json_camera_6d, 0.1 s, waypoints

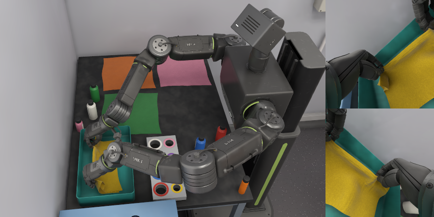R -268 142 1300, -9 69 72, -99 2 -14, 0, tips 12 46 99, 20 49 106, 3 50 106, -11 42 102, -23 43 92. L -249 256 1197, -9 69 72, 99 -3 14, 0, tips 16 -43 100, 18 -52 106, 4 -38 104, -10 -39 103, -23 -40 92. Base. Camera 1107, 3 -68 -73
{"right": {"position": [-0.268, 0.142, 1.300], "rotation": [0.114, 0.727, -0.677, -0.990, 0.023, -0.141], "gripper": 0.000, "thumb": [0.012, 0.046, 0.099], "index": [0.020, 0.049, 0.106], "middle": [0.003, 0.050, 0.106], "ring": [-0.011, 0.042, 0.102], "little": [-0.023, 0.043, 0.092]}, "left": {"position": [-0.249, 0.256, 1.197], "rotation": [-0.119, -0.724, 0.680, 0.989, -0.026, 0.144], "gripper": 0.000, "thumb": [0.016, -0.043, 0.100], "index": [0.018, -0.052, 0.106], "middle": [0.004, -0.038, 0.104], "ring": [-0.010, -0.039, 0.103], "little": [-0.023, -0.040, 0.092]}, "base": [0.000, 0.000, 0.000]}

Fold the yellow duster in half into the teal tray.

{"right": {"position": [-0.274, 0.148, 1.306], "rotation": [0.114, 0.728, -0.676, -0.988, 0.013, -0.151], "gripper": 0.000, "thumb": [0.017, 0.067, 0.084], "index": [0.016, 0.027, 0.095], "middle": [0.004, 0.039, 0.100], "ring": [-0.011, 0.043, 0.102], "little": [-0.023, 0.044, 0.092]}, "left": {"position": [-0.255, 0.263, 1.202], "rotation": [-0.119, -0.724, 0.679, 0.988, -0.018, 0.153], "gripper": 0.000, "thumb": [0.017, -0.064, 0.086], "index": [0.016, -0.027, 0.095], "middle": [0.004, -0.032, 0.099], "ring": [-0.010, -0.039, 0.103], "little": [-0.023, -0.042, 0.092]}, "base": [0.000, 0.000, 0.000]}
